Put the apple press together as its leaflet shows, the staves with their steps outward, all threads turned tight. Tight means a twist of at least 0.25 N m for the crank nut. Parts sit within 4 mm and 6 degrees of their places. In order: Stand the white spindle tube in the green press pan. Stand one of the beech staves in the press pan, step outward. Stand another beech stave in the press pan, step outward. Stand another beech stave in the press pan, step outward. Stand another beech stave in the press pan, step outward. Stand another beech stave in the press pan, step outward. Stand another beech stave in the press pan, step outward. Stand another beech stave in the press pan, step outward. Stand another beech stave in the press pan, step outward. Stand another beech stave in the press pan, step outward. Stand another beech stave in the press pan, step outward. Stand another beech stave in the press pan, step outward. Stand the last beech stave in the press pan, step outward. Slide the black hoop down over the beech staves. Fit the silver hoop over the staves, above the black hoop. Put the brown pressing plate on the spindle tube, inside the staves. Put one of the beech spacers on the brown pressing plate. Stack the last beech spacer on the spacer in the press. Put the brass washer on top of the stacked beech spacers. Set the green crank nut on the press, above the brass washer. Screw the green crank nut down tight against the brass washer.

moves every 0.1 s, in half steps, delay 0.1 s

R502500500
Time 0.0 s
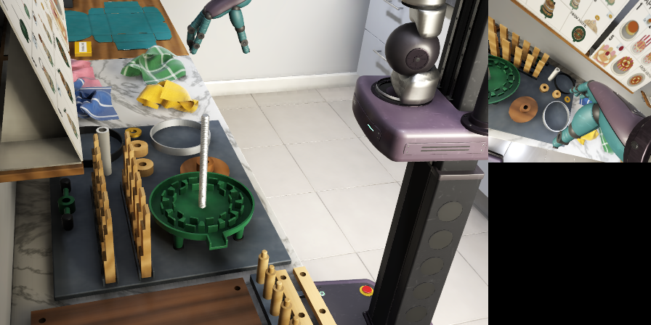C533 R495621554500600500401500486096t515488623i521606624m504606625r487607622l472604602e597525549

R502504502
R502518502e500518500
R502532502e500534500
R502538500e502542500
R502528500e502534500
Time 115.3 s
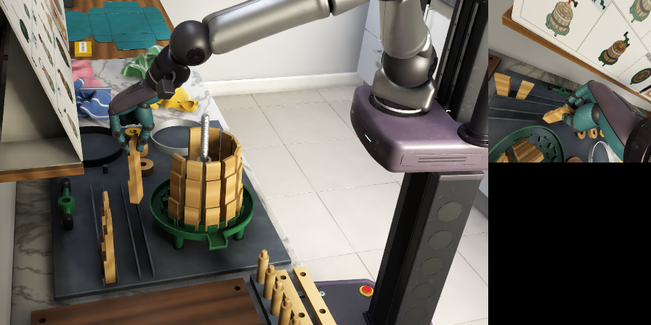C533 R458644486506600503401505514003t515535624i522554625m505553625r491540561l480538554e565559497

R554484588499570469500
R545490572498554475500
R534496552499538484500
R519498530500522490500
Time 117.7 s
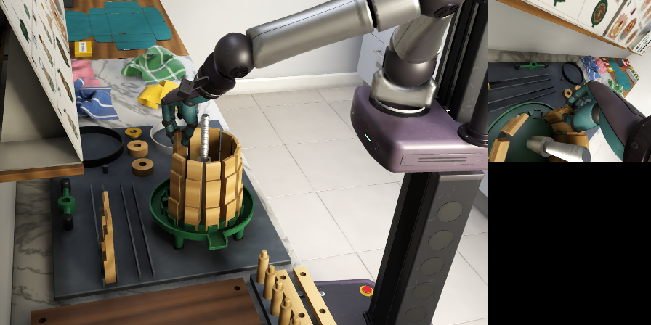C533 R478649500501600501419500559003t515535624i522554625m505553625r491540561l480538554e583561486

hold
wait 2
R502496502t501514496i499493498m500493497l499500500
R502492502t499500500i500499500m500499500l500500501
R502488502t500498500i500502500m500502500l501500500
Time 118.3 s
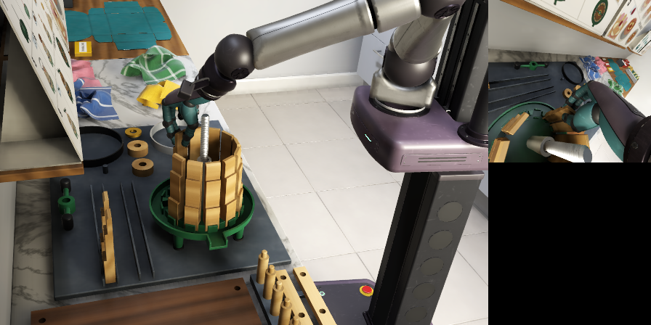C533 R478649500501600501419500559004t515535624i522555625m505553625r491540561l480538554e583561486

R502480502t500496499i500504499m500504499l501500500
R502464502t500491500i500512500m500514500r500500501l500500501
R502450502t500485500i500517500m500519500r500500502
R502456502t500490500i501513500r499500503l500500502
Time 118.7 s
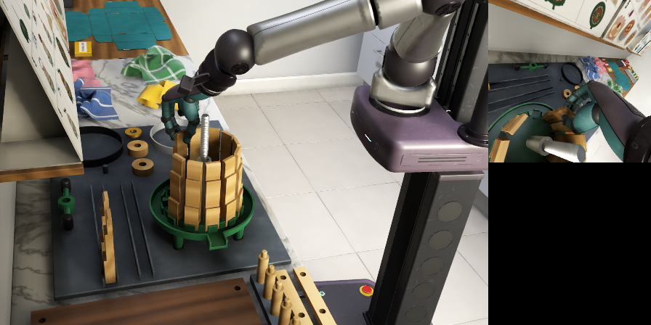C533 R478646500501600501419500559015t515530624i522560625m505559625r491540561l480538555e584560487

R498474498500498500500t500495500i501507500m501507500
R483500481500480500500r500500502l500500502
R462520459500460500500r500500502
R442538437498438500500r500500502
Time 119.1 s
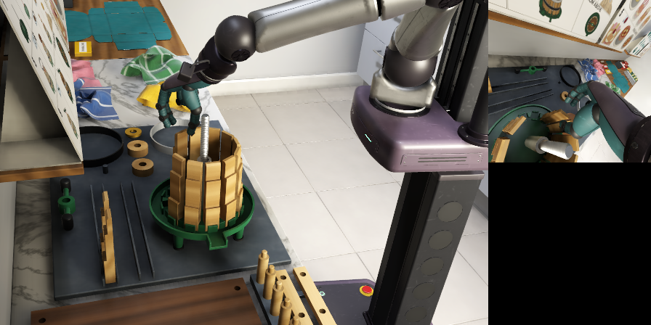C533 R477641499501600501418500557039t515520624i523573625m506573625r490540564l479538557e585558489

R426550423498422500500t500501500l500501501
R419556413498414502500
R418554411498412502500l500501501
R425548416498418502500
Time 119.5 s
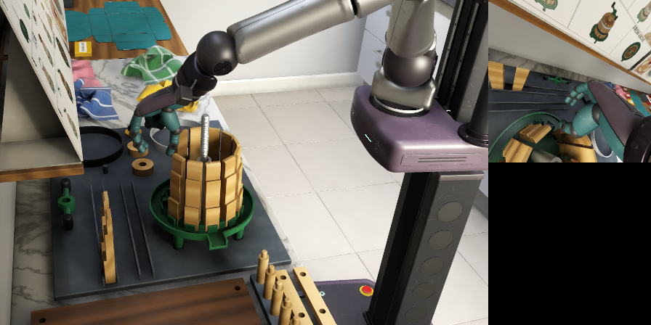C533 R464650484501600501401501512038t515520624i523573625m506573625r490540566l479539559e566557498

R431540426495428503500
R437530439495452503500
R443524452
R455516464
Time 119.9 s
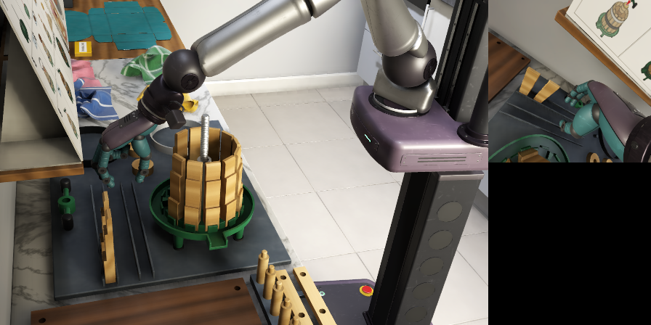C533 R453657473500600501403501476038t515520624i523573625m506573625r490540566l479539559e552560505

R470512475
R484504487
hold
hold
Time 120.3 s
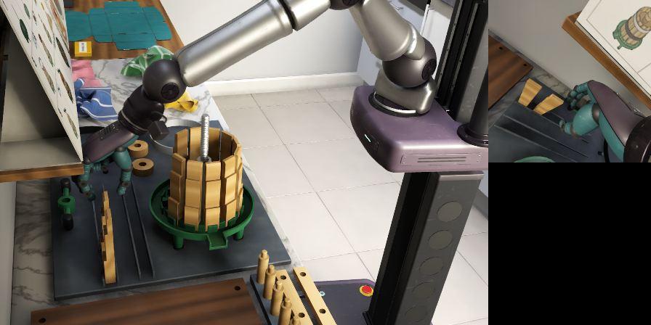C533 R447660467500600500404500472038t515520624i523573625m506573625r490540566l479539559e546567504

hold
R503500494t500504500i500496500m500495500
R505500485500498500500
R509500469t500504500i500495500m500495500
R513498458500496500500t500503500i500496500m500495500
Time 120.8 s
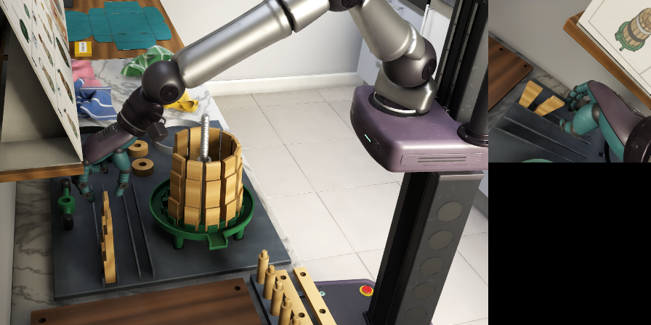C533 R446660466500600500404500472032t515523624i523570625m506570625r490540566l479539559e546567504

R513498460t500503500i500496500m500495500
R509496469t500503500i500495500m500495500
R507498483t500503500i500495500m500495500
Rt500504500i500495500m500495500
